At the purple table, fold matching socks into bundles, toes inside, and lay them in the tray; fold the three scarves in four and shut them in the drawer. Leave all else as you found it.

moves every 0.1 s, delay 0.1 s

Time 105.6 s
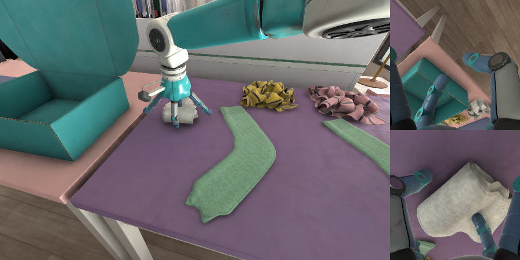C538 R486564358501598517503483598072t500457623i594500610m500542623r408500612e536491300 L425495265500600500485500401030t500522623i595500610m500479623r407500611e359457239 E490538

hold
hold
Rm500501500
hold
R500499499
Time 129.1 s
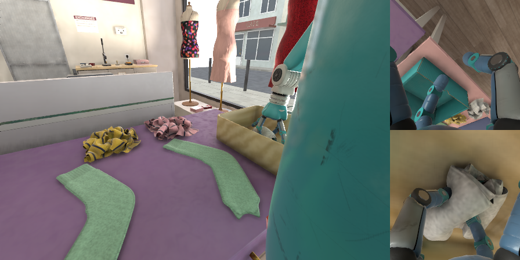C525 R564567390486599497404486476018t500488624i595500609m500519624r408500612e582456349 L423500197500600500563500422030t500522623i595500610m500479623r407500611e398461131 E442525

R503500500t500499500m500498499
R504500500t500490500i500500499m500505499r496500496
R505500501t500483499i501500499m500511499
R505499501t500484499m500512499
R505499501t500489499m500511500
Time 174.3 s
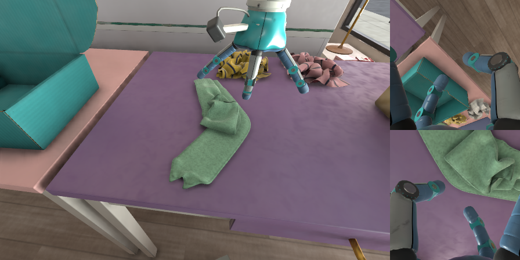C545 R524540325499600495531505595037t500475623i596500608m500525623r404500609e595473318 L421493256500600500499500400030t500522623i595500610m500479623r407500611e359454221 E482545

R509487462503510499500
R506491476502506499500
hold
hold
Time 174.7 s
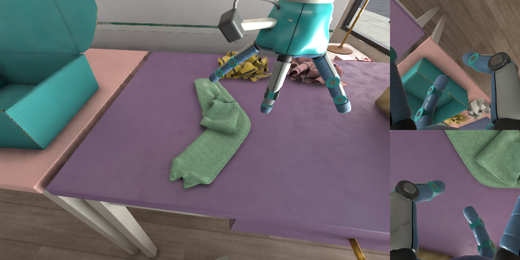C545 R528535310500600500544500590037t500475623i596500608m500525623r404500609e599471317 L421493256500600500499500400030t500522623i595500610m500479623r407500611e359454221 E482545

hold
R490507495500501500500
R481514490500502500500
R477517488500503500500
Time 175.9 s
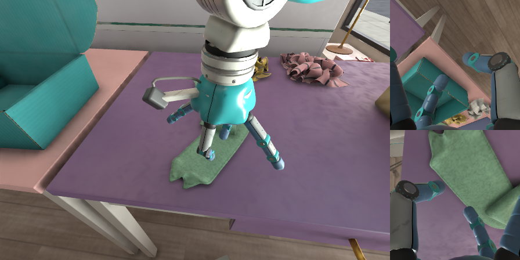C545 R506553299500600500552500585037t500475623i596500608m500525623r404500609e574488319 L421493256500600500499500400030t500522623i595500610m500479623r407500611e359454221 E482545

R491513494500500500500
R494512496
R494511496
R495510497
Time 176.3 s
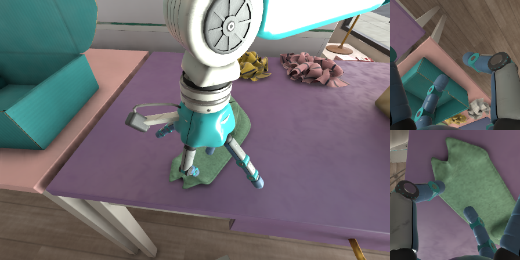C545 R501560296500600499553500585037t500475623i596500608m500525623r404500609e568493318 L421493256500600500499500400030t500522623i595500610m500479623r407500611e359454221 E482545

R497508497
R499505499
R500504500
R500504500
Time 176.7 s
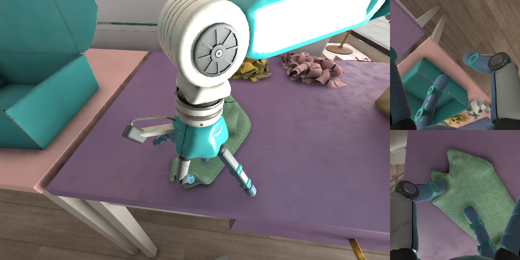C545 R499564295500600500553500585037t500475623i596500608m500525623r404500609e567496317 L421493256500600500499500400030t500522623i595500610m500479623r407500611e359454221 E482545

R500503499
R500501499t500502499i499500501m500497499
Rt500506498i496500504m500492498r505500504
Rt500506498i495500504m500491497
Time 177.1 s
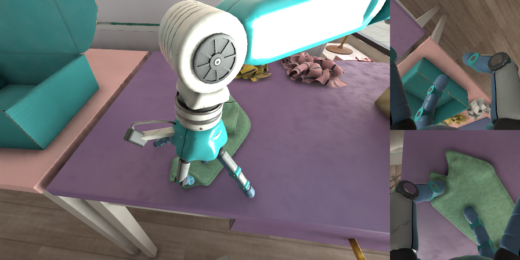C545 R499565296500600500553500585036t500476623i596500608m500525622r404500609e567497316 L421493256500600500499500400030t500522623i595500610m500479623r407500611e359454221 E482545

Ri495500504r505500504
Rt500504499i495500504m500494498r505500504
Rt500510496i495500504m500486494r505500504
Rt500517491i494500504m500477487r506500504
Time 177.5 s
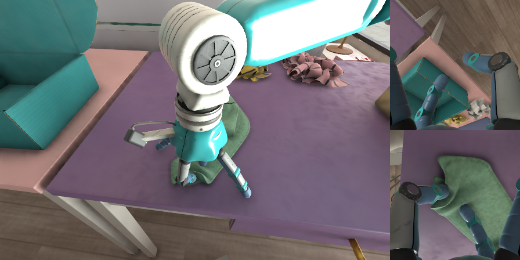C545 R499565295500600500553500585021t500482621i591500613m500516620r409500613e567497316 L421493256500600500499500400030t500522623i595500610m500479623r407500611e359454221 E482545

Rt500517490i494500504m500477485r506500504
Rt500512494i495500503m500484490r506500504
Rt500512494i494500503r506500503
Rt500513493i495500503m500484490r505500503
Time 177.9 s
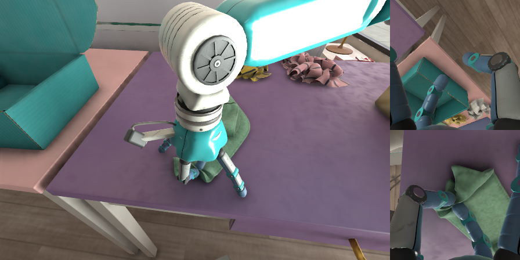C545 R499565295500600500553500585000t500491617i584500617m500505615r416500618e567497316 L421493256500600500499500400030t500522623i595500610m500479623r407500611e359454221 E482545

Rt500516491i495500503m500481488r504500502
Rt500517490i495500502m500480487r504500502
Rt500518489i497500501m500479486
Rt500519488m500478484r503500501
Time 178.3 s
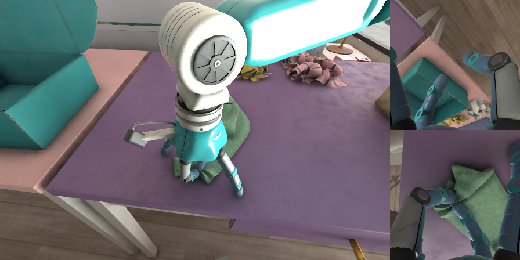C545 R499565295500600500553500585000t500491620i578500621m500504617r421500621e567497316 L421493256500600500499500400030t500522623i595500610m500479623r407500611e359454221 E482545

Rt500520487i499500501m500477483
Rm500477482
Rt500520486m500476481
Ri499500500
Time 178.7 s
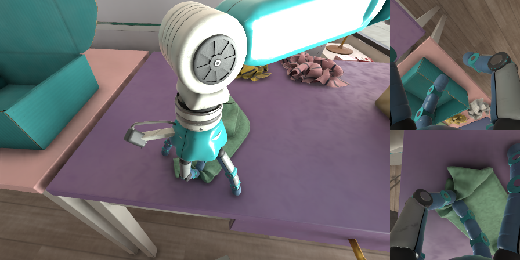C545 R499565296500600500553500585000t500492622i576500622m500505619r424500622e567497316 L421493256500600500499500400030t500522623i595500610m500479623r407500611e359454221 E482545

hold
R501496500t500520485
R502492501
R502490501
R501489501e501492504
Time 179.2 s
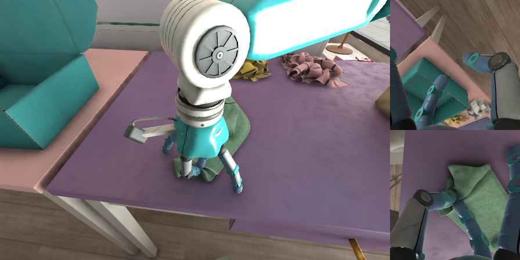C545 R499563296500600500553500585000t500493622i575500622m500505619r424500622e567496317 L421493256500600500499500400030t500522623i595500610m500479623r407500611e359454221 E482545

R501489501
R502490501
R503489503500499500500
R504487505500498500500
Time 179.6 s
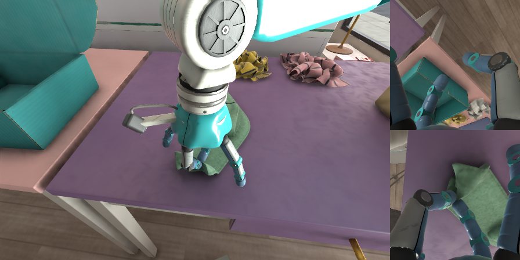C545 R500559297500600500553500585000t500493622i575500622m500505619r424500622e568493318 L421493256500600500499500400030t500522623i595500610m500479623r407500611e359454221 E482545

R504486505500497500500
R504486505500497500500
R504486505500497500500
R504487505500497500500
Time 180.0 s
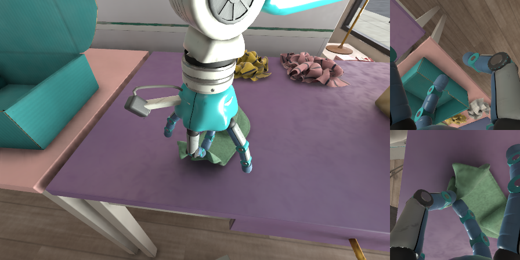C545 R502553299500600500549500587000t500493622i575500622m500505619r424500622e570489319 L421493256500600500499500400030t500522623i595500610m500479623r407500611e359454221 E482545

R503492503
hold
R500498500
hold
hold
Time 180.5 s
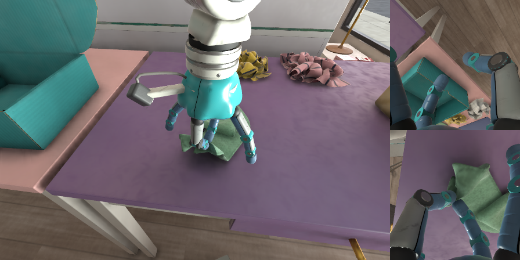C545 R503551301500600499547501588000t500493622i575500622m500505619r424500622e572487320 L421493256500600500499500400030t500522623i595500610m500479623r407500611e359454221 E482545

hold
R503495504499498501500
R506490509497496501500
R507488511496495501500
R506489511496495501500
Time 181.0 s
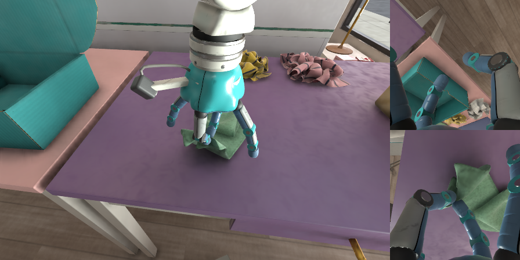C545 R504549303499600497545503589000t500493622i575500622m500505619r424500622e574485320 L421493256500600500499500400030t500522623i595500610m500479623r407500611e359454221 E482545

R506489511497496502500
R507489511497496502500
R507490511496495501500
R507492512495495501500m500476480
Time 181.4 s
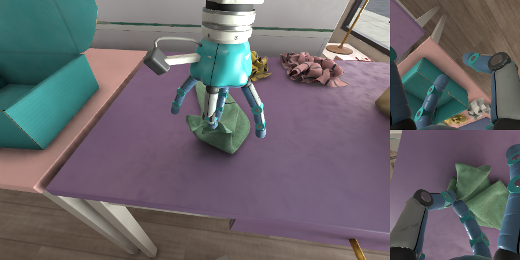C545 R507544308497600492538509592000t500492622i575500622m500505619r424500622e579481321 L421493256500600500499500400030t500522623i595500610m500479623r407500611e359454221 E482545

R507493513495495501500
R507495513495495501500
R507495514495495501500
R507495514495495501500e504494500
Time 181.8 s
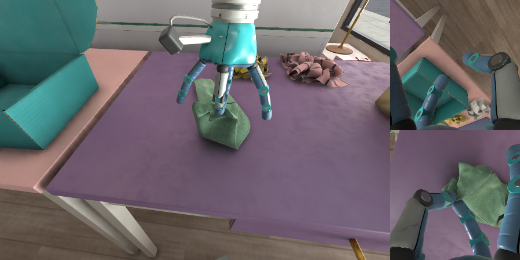C545 R510542313497599484531516594000t500492622i575500622m500504619r424500622e583479320 L421493256500600500499500400030t500522623i595500610m500479623r407500611e359454221 E482545

R507496514495494501500
R507497514495494501500
R506501513495495501500
R505505513495496501500
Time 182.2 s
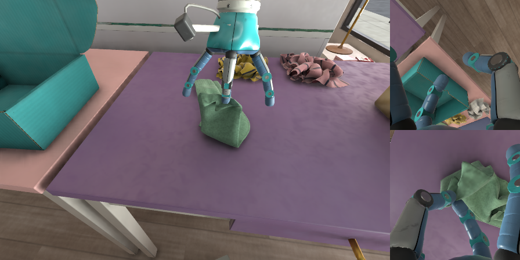C545 R513541320497597476522524595000t500492622i575500622m500504619r424500622e585478320 L421493256500600500499500400030t500522623i595500610m500479623r407500611e359455221 E482545

R504506513495496502500
R504506514495496502500
R505506514496496502500
R504507513496496502500
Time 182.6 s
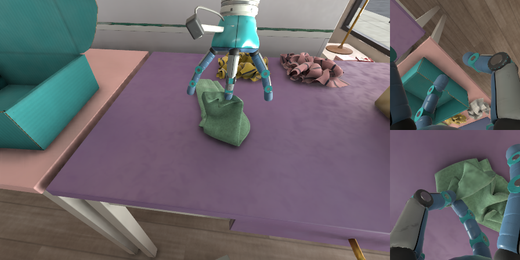C545 R515544326497595468516532593000t500492622i575500622m500504619r424500622e584480320 L421493256500600500499500400030t500522623i595500610m500479623r407500611e359455221 E482545

R503508512496496502500
R503509511496496501500
R503511509496497501500
R502512508496497501500
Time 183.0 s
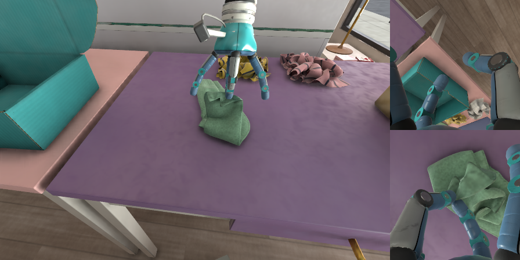C545 R516548332496592462509538592000t500492622i575500622m500504619r424500622e581483320 L421493256500600500499500400030t500522623i595500610m500479623r407500611e359455221 E482545

R501513508496497500500
R501513507496497500500
R501512507496498500500
R501510506497498500500
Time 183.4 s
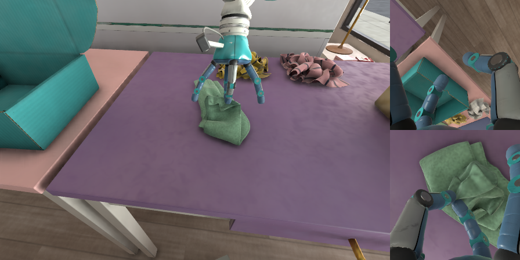C545 R517554335498589455505545589000t500492622i575500622m500504619r424500622e576487320 L421493256500600500499500400030t500522623i595500610m500479623r407500611e359455221 E482545

R501508503
R501506501m500477481
R501505501
R500505500
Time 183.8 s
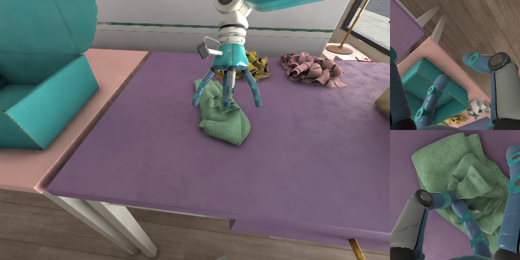C545 R518558337499588453503547588000t500492622i575500622m500504619r424500622e572489319 L421493256500600500499500400030t500522623i595500610m500479623r407500611e359454221 E482545

hold
R500500499
hold
hold
R500498501t500519486m500478483
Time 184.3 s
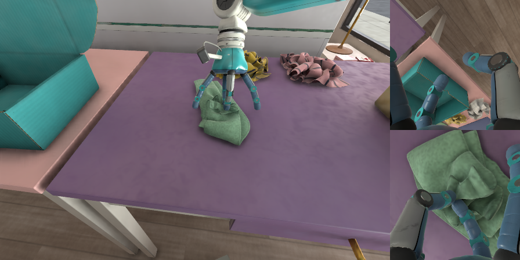C545 R518560337499588453503547588000t500492622i575500622m500504619r424500622e572490319 L421493256500600500499500400030t500522623i595500610m500479623r407500611e359455221 E482545

R501498502t500508493i507500497m500490492r493500497
R501497503t500491500i514500492m500510502r488500494
R500497503t500482501i516500490m500522504r485500491
R500498502t500480502i515500489m500525505r489500492
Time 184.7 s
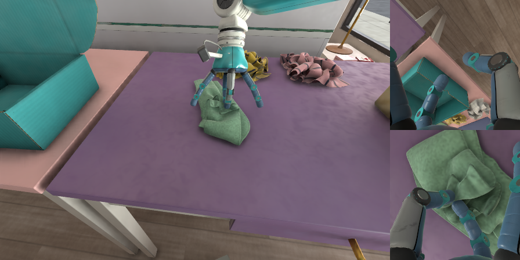C545 R518560338499588453503547588004t500489621i584500618m500506618r416500618e571490319 L421493256500600500499500400030t500522623i595500610m500479623r407500611e359455221 E482545

R501498503t500488502m500517504r492500493
R501498505503500500500r493500494
R500497506505500500500r495500496
R500497507505500500500
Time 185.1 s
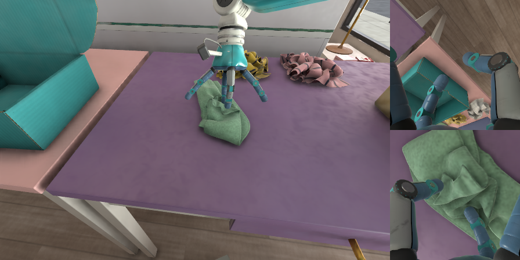C545 R518560340499589455503545589041t500473623i596500609m500527623r406500610e571489319 L421493256500600500499500400030t500522623i595500610m500479623r407500611e359455221 E482545

R500497507505500500500
R500497507506500500500
R501496507506500500500
R501492504507501500500
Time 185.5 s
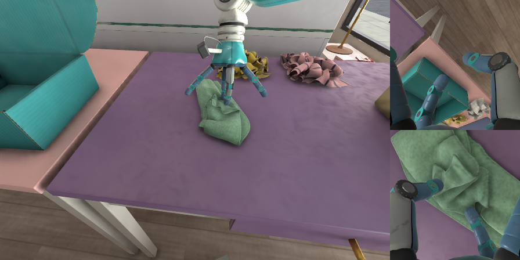C545 R518559344499593463503537593041t500473623i596500608m500527623r404500608e572488320 L421493256500600500499500400030t500522623i595500610m500479623r407500611e359455221 E482545

R502486501508502499500
R502481498509503499500e517484503
R502479497511504499500
R503478495511504499500
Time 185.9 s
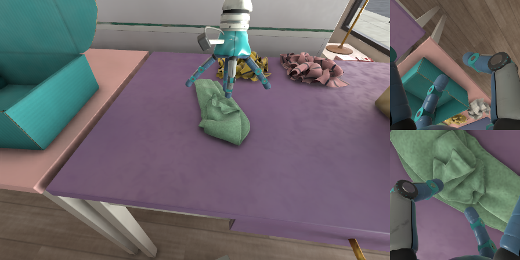C545 R518553345499597475507525597041t500473623i596500608m500527623r404500608e577483321 L421493256500600500499500400030t500522623i595500610m500479623r407500611e359454221 E482545

R505479491510503498500
R509481480511503498500
R513482468511504499500
R515482462511504499500
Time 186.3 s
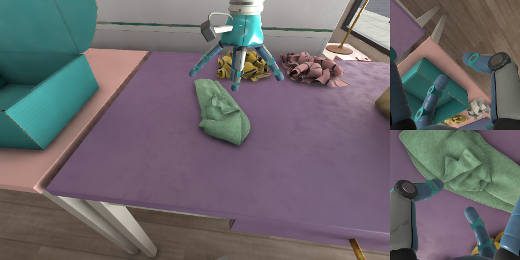C545 R521544339500600493512507599041t500473623i596500608m500527623r404500608e586476320 L421493256500600500499500400030t500522623i595500610m500479623r407500611e359454221 E482545

R515483462511503498500
R514483462511503498500
R513484465511504499500
R509490478e506491498
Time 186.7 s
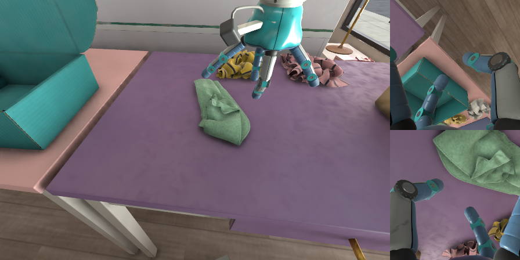C545 R527537323502599510518490598041t500473623i596500608m500527623r404500608e597471318 L421493256500600500499500400030t500522623i595500610m500479623r407500611e359454221 E482545

Re500495500
R500499500500500499500
hold
R500498499
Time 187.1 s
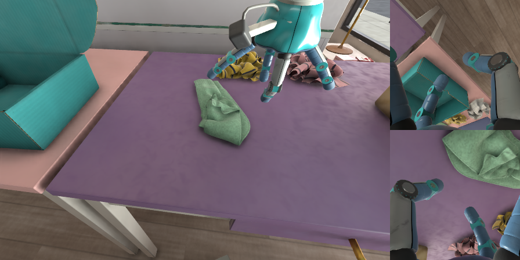C545 R529536320503599514519486597041t500473623i596500608m500527623r404500608e599469317 L421493256500600500499500400030t500522623i595500610m500479623r407500611e359454221 E482545

R499500499t500497500m500504500
R493508499t500492500m500508500
R487516498500501500500t500493500
R484519498
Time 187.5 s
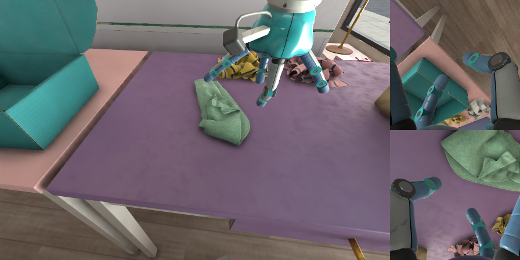C545 R527538320503599514519486597050t500468624i596500608m500532624r404500608e597470318 L421493256500600500499500400030t500522623i595500610m500479623r407500611e359454221 E482545

R484519498501501500500
R484519498501501500500
R484519498501501500500
R485519498501501500500
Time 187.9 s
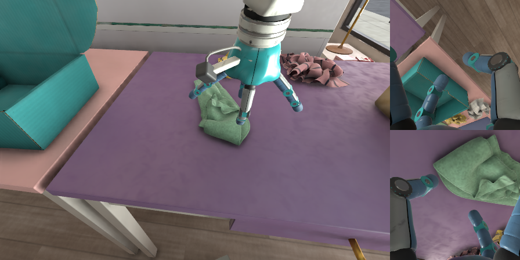C545 R519547319503599514521485597056t500465623i596500608m500535624r404500608e589478319 L421493256500600500499500400030t500522623i595500610m500479623r407500611e359454221 E482545

R486518499
R491516500500501500500
R496515500
R498514501
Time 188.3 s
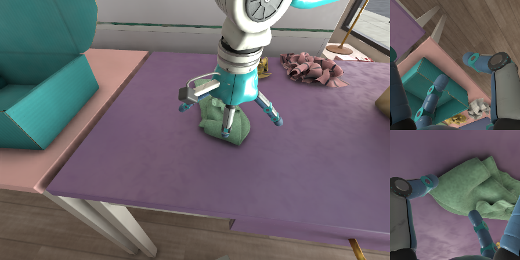C545 R515556319504599515522485596056t500465623i596500608m500535624r404500608e582484319 L421493256500600500499500400030t500522623i595500610m500479623r407500611e359454221 E482545

R499513501
R500508500
hold
hold
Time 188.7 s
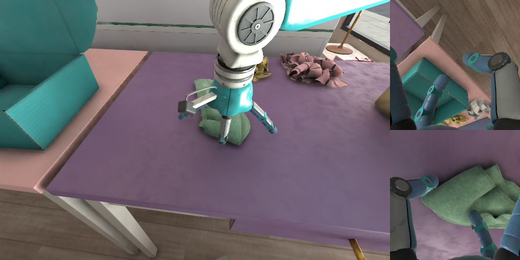C545 R514561319504599515522485596056t500465623i596500608m500535624r404500608e581488319 L421493256500600500499500400030t500522623i595500610m500479623r407500611e359454221 E482545

R500500500
R500502500
R500504499
R500504499
R500503499
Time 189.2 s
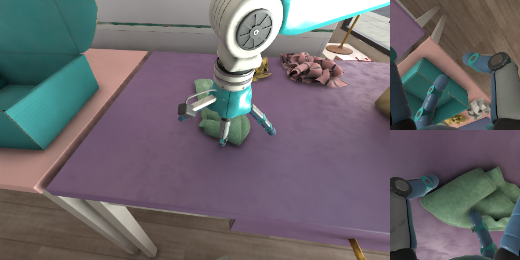C545 R514562319504599515522485596056t500465623i596500608m500535624r404500608e581488318 L421493256500600500499500400030t500522623i595500610m500479623r407500611e359454221 E482545

R500503500
R501504500
R501503499
R500501499
